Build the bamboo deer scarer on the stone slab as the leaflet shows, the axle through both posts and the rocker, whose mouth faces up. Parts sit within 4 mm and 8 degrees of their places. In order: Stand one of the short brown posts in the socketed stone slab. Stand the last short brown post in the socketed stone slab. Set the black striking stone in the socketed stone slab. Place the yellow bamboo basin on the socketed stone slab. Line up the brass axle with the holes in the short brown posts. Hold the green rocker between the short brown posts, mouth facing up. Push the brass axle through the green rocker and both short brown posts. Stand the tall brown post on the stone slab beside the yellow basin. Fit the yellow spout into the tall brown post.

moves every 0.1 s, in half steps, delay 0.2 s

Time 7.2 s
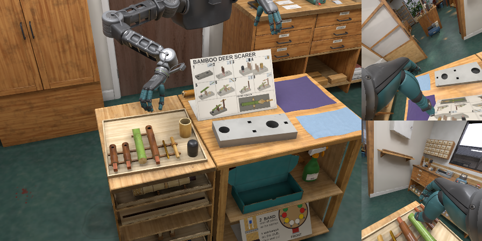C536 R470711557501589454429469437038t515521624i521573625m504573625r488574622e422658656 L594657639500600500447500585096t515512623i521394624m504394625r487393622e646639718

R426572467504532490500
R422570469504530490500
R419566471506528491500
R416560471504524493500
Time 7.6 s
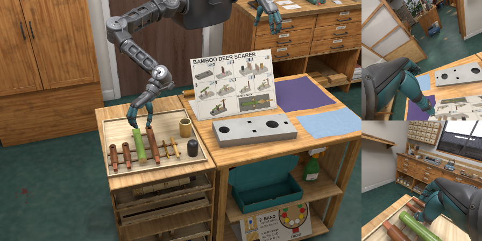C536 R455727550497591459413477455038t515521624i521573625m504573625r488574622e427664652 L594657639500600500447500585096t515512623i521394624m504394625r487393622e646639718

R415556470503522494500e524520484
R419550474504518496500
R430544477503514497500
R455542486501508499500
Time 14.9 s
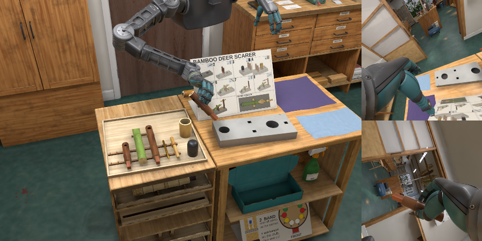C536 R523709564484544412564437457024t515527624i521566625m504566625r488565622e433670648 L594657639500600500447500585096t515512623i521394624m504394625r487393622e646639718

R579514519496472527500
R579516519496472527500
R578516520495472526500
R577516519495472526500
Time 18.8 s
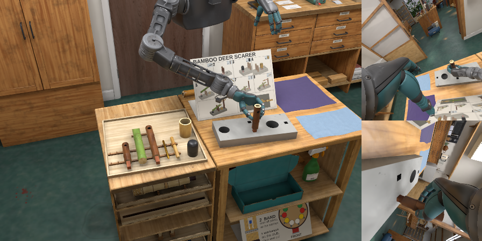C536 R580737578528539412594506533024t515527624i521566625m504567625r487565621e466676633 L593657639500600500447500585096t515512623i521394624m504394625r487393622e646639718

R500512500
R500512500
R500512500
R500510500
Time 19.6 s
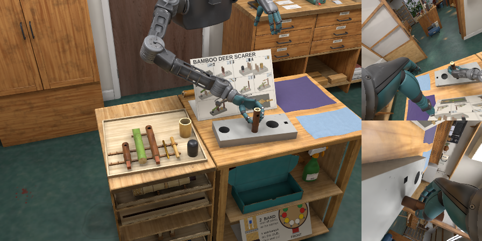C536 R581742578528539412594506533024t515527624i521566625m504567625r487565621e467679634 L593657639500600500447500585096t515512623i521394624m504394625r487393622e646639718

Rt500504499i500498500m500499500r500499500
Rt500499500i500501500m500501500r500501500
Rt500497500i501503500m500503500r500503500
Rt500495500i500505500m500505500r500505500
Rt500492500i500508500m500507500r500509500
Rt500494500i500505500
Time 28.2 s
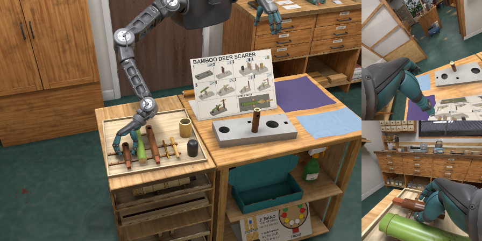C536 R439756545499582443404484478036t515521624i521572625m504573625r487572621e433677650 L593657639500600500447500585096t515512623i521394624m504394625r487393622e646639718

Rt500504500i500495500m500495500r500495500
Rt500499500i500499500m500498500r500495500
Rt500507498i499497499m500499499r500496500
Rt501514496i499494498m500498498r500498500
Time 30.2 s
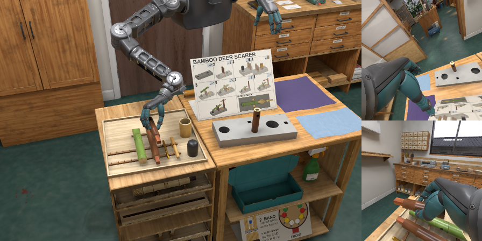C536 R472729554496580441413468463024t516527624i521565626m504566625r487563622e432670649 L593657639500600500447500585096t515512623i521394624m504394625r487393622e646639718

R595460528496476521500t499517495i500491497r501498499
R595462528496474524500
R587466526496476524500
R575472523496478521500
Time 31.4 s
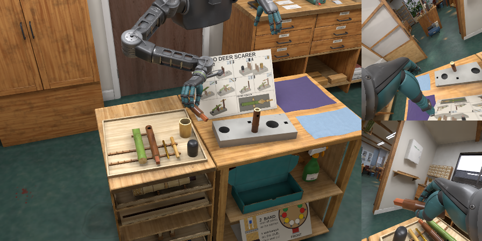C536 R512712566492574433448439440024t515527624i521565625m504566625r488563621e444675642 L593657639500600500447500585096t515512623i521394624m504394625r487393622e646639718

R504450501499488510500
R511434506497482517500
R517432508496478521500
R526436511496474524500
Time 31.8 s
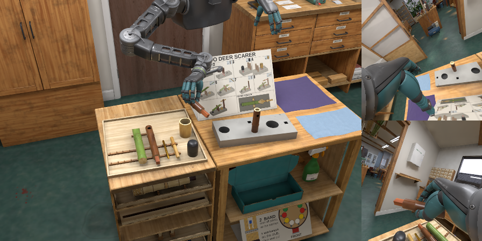C536 R512706566492573432455437437024t515527624i521565625m504566625r488563621e442673642 L594657639500600500447500585096t515512623i521394624m504394625r487393622e646639718

R528444514496472524500
R534454517496470524500
R537462516495470526500
R538468515495472526500
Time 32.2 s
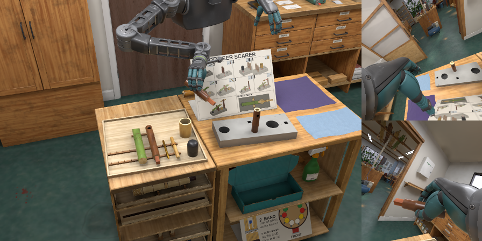C536 R518693568493569428479429433024t515527624i521565625m504566625r488563621e439669643 L594657639500600500447500585096t515512623i521394624m504394625r487393622e646639718

R538474518496472524500
R538480518496472524500e493484502
R541484518495472526500
R541488518495472526500
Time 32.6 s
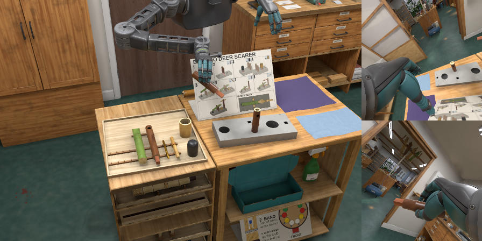C536 R526686572496566425507425434024t515527624i521565625m504566625r488563621e437666644 L594657639500600500447500585096t515512623i521394624m504394625r487393622e646639718

R543492519496470524500
R543494519496470524500
R543496519496472524500
R543500519496472524500
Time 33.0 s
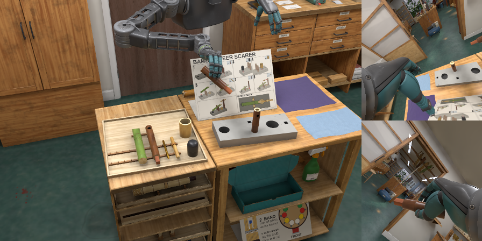C536 R535684576500563422534427441024t515527624i521565625m504566625r488563621e437664644 L594657639500600500447500585096t515512623i521394624m504394625r487393622e646639718

R543504519496470524500
R543506519495470526500
R544508518495472526500
R544512518498472525500
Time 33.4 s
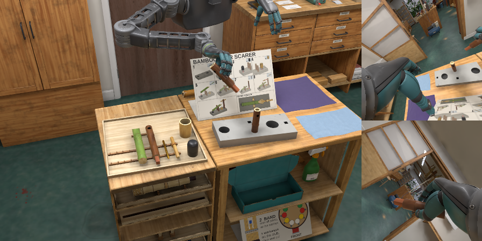C536 R544684580505561421558434453024t515527624i521565625m504566625r488563621e437664644 L593657639500600500447500585096t515512623i521394624m504394625r487393622e646639718

R543516519498472525500
R543518519496472524500e513492490
R543520519496472524500
R543522516495470526500
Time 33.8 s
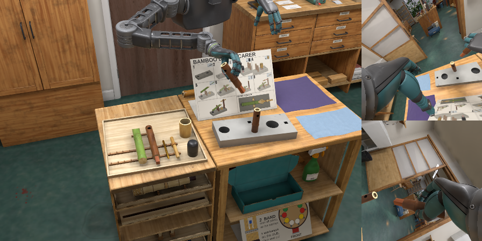C536 R554687584509560420578446469024t515527624i521565625m504566625r488563621e439664642 L593657639500600500447500585096t515512623i521394624m504394625r487393622e646639718

R541528518496470527500
R541532518498472525500
R538534518496472524500
R538538518496472524500
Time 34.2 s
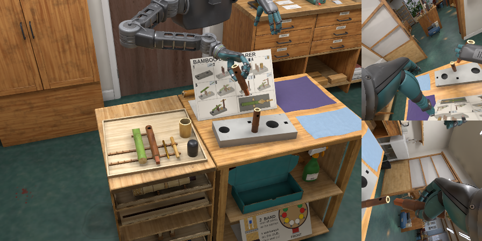C536 R563692588515559421591461488024t515527624i521565625m504566625r488563621e443663639 L593657639500600500447500585096t515512623i521394624m504394625r487393622e646639718

R537544516498472525500
R536552515498470525500
R534560514495470526500e537488483
R530570512495472526500
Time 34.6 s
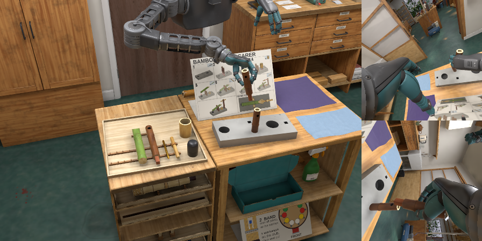C536 R571701591520560423597479509024t515527624i521565625m504566625r488563621e449662636 L593657639500600500447500585096t515512623i521394624m504394625r487393622e646639718

R526578511496474524500
R516584507497478520500
R507582504499482516500
R503568503499490510500
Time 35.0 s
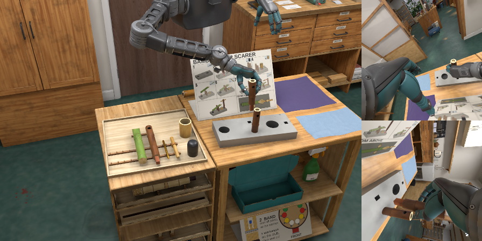C536 R577716594524561425596497528024t515527624i521565625m504566625r488563621e456661633 L594657639500600500447500585096t515512623i521394624m504394625r487393622e646639718

R501546501
R500526500
hold
Rt501516496r500498499
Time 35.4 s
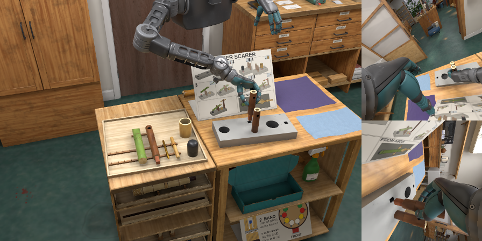C536 R578729594525562426594503534024t515527624i521565625m504566625r488563621e460664632 L594657639500600500447500585096t515512623i521394624m504394625r487393622e646639718

hold
R500500500
hold
hold
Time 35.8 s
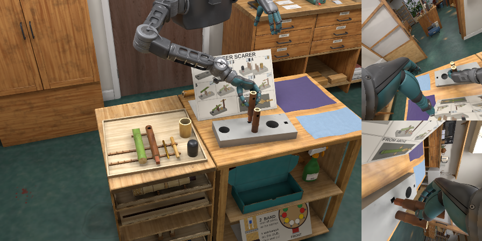C536 R578730594525562426594503534024t515527624i521565625m504566625r487563621e461665632 L593657639500600500447500585096t515512623i521394624m504394625r487393622e646639718

hold
R500502503
R499506504
R500508506
R500510503
R501510501499500501500
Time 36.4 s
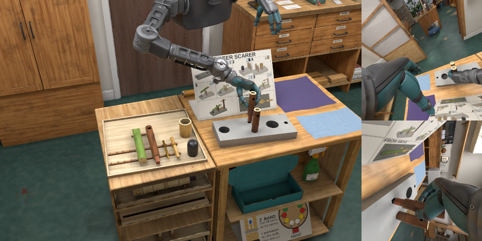C536 R578731595525562426594503534024t515527624i521565625m504566625r487563621e460666632 L594657639500600500447500585096t515512623i521394624m504394625r487393622e646639718

R500510500
R500510500
R499512499
R500512500
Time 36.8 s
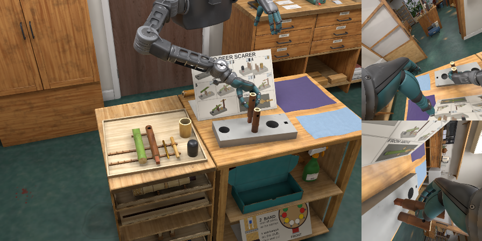C536 R578733595525562426594503534024t515527624i521565625m504566625r487563621e461667632 L594657639500600500447500585096t515512623i521394624m504394625r487393622e646639718

R500510500
R500510500
R500510500
R500510500
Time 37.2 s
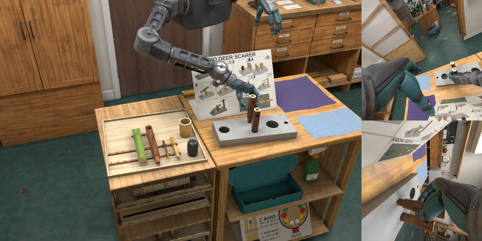C536 R578735595525562426594503534024t516527624i521565625m504566625r487563621e461669633 L594657639500600500447500585096t515512623i521394624m504394625r487393622e646639718

R500510500
R500510500
R500510500
R500510500t499516495r500499500
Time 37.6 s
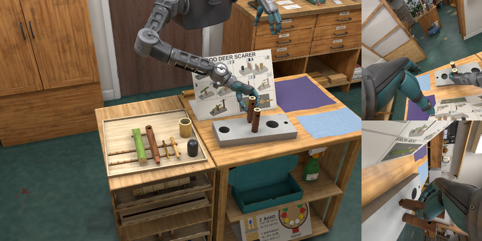C536 R578738595525562426594504534024t516527624i521565625m504566625r487563621e461670633 L593657639500600500447500585096t515512623i521394624m504394625r487393622e646639718

R500512500
R500512500
R500510500
R500508500
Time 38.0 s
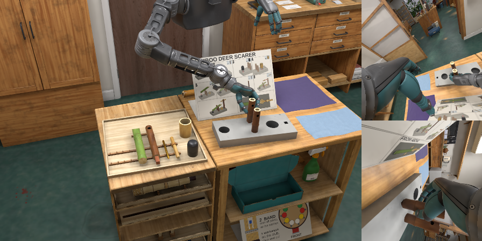C536 R578740595525562426594503534024t515527624i521565625m504566625r487564621e462672633 L594657639500600500447500585096t515512623i521394624m504394625r487393622e646639718

R499506501
hold
hold
Rt500515496r500498499
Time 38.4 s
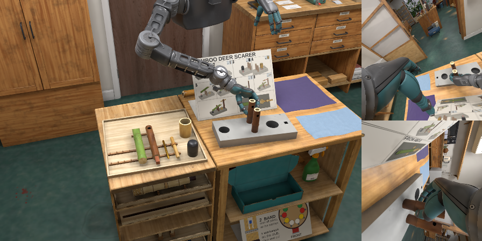C536 R578741595525562426594503534024t515527624i521565625m504566625r487564622e462673633 L594657639500600500447500585096t515512623i521394624m504394625r487393622e646639718

Rt500507498i500496499m500498499r500499500
Rt500499500i500501500m500501500r500501500
Rt500498500i500502500m500502500r500503500
Rt500496500i500504500m500504500r500505500
Rt500489500i500512500m500511500r500512500
Rt500483500i500518500m500517500r500519500
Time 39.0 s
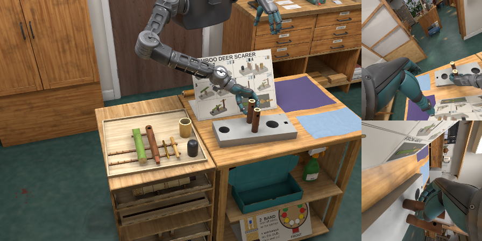C536 R578741595525562426594503534028t515525624i521567625m504568625r487565621e462673633 L593657639500600500447500585096t515512623i521394624m504394625r487393622e646639718

hold
Rt500493500
Rt500498500i500502500
hold
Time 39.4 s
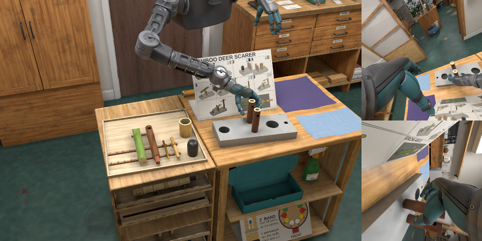C536 R578741595525562426594504534060t515509624i521584625m504584625r487584622e462673633 L593657639500600500447500585096t515512623i521394624m504394625r487393622e646639718

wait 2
R499488504
R495468514
R492444526
R488424533500502500500e476454499
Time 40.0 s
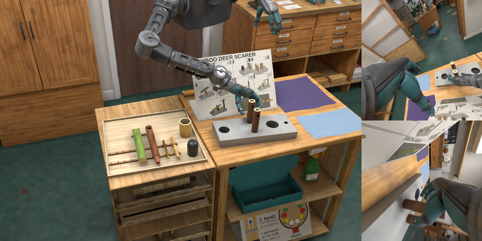C536 R578741595525562426594504534062t515508624i521585625m504585625r487585621e462673633 L594657639500600500447500585096t515512623i521394624m504394625r487393622e646639718

R485410524501508499500
R482400502504516496500
R470410479507526496500
R456430462510532493500
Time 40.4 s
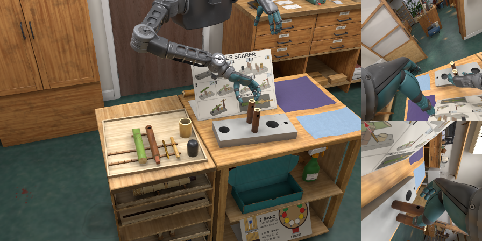C536 R575725601524562425595503532062t515508624i521585625m504585625r487585621e457665633 L593657639500600500447500585096t515512623i521394624m504394625r487393622e646639718

R441456451513536493500
R436478446513536493500
R434496441515534493500
R433510440518534493500e472494515
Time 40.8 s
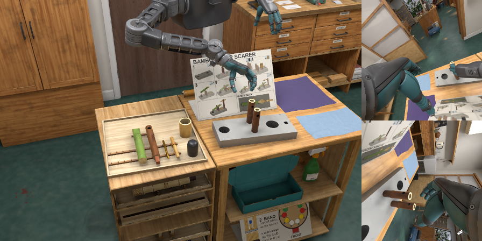C536 R566710594510566426599496511062t515508624i521585625m504585625r487585621e450659636 L593657639500600500447500585096t515512623i521394624m504394625r487393622e646639718

R433518440520534491500e476494513
R433522440521532493500e476496513
R431528442523530491500e480496512
R433532440523530491500e486500509
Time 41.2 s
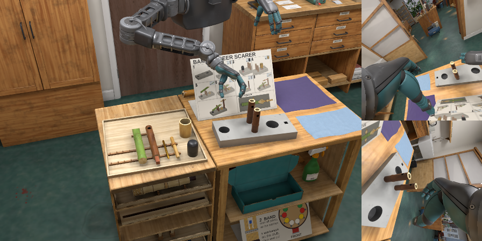C536 R551712582497575434598491485062t515508624i521585625m504585625r487585621e444658639 L593657639500600500447500585096t515512623i521394624m504394625r487393622e646639718

R434534441524530493500
R436536443525528491500
R437538444527526490500
R438542446527526490500
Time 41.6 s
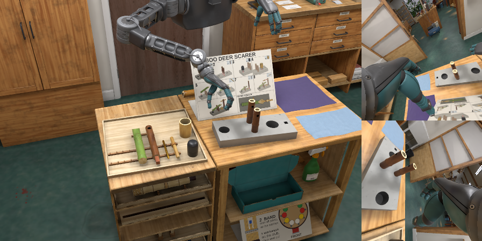C536 R537719570489586450592490462062t515508624i521585625m504585625r487585621e440658641 L593658639500600500447500585096t515512623i521394624m504394625r487393622e646639718

R440542447525526488500
R443542450527524487500
R446544453528524485500
R448544455528524485500
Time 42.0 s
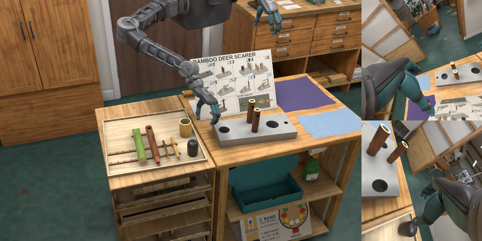C536 R523728559488595470582492443062t515508624i521585625m504585625r487585621e441659641 L593657639500600500447500585096t515512623i521394624m504394625r487393622e646639718

R459542465527520487500
R470536474524518487500e525510486
R483536483517514488500
R491538492508508494500
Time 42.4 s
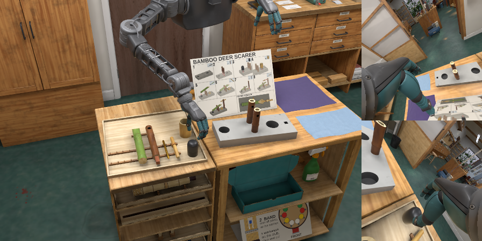C536 R513737551495599491571497429062t515508624i521585625m504585625r487585621e444662639 L593657639500600500447500585096t515512623i521394624m504394625r487393622e646639718

R497532500
R500516500
R500504500500500500500
hold
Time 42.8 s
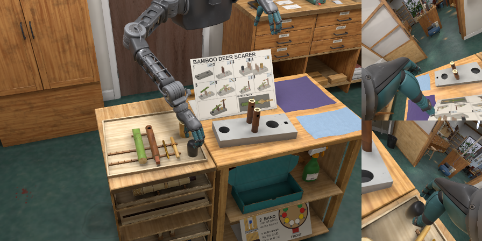C536 R510744549499600500566500425062t515508624i521585625m504585625r487585621e448665637 L594657639500600500447500585096t515512623i521394624m504394625r487393622e646639718

R500500500
hold
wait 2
R500510497
R500520494499502501500
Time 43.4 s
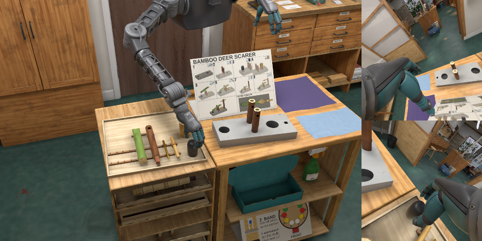C536 R510745549499600500566500425062t515508624i521585625m504585625r487585621e448665637 L593657639500600500447500585096t515512623i521394624m504394625r487393622e646639718

R500526494
R499524499
R497516500
R500506500
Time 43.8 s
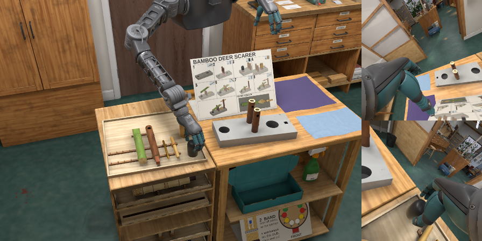C536 R510749548499600499565500424062t515508624i521585625m504585625r487585621e450667637 L594657639500600500447500585096t515512623i521394624m504394625r487393622e646639718

hold
hold
Rt500506500i500495500m500495500r500495500
hold
Ri500495500m500495500r500495500
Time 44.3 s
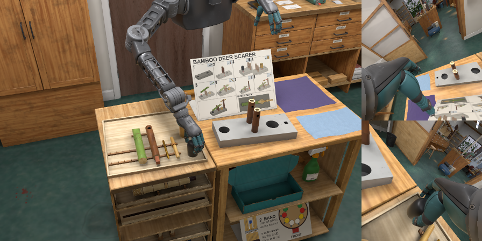C536 R510750548499600499565500424062t515508624i521585625m504585625r487585621e450668636 L593657639500600500447500585096t515512623i521394624m504394625r487393622e646639718

Rt500504500i500495500m500495500r500495500
Rt500504500i500495500m500495500r500495500
Rt500504500i500495500m500495500r500495500
Rt500499500i500495500m500495500r500495500
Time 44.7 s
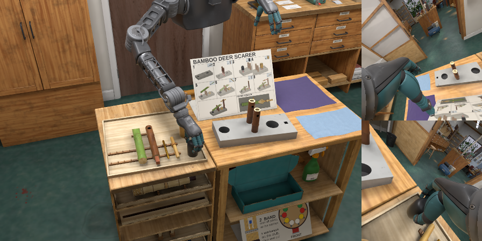C536 R510750548499600499565500424049t515514624i521578625m504578625r487578621e450668636 L593657639500600500447500585096t515512623i521394624m504394625r487393622e646639718

Rt500498500i500495500m500495500r500495500
Ri500495500m500495500r500495500
Ri499500500m500495500r500495500
Ri500501500m500495500r500495500
